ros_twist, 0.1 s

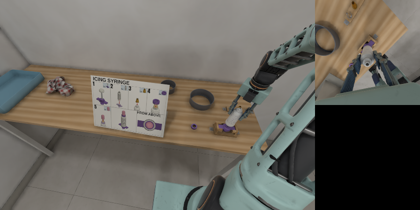R 451 -184 170, 0 1 -100, -59 -81 0, 43. Base. Camera -3 146 699, 65 9 -76, 14 -99 0

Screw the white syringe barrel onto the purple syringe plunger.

twist: {linear: {x: -0.003, y: -0.002, z: -0.093}, angular: {x: 0.01, y: 0.02, z: -0.14}}
gripper: {position: 0.034}
cmd_vel: {linear: {x: 0.000, y: 0.000}, angular: {z: 0.00}}
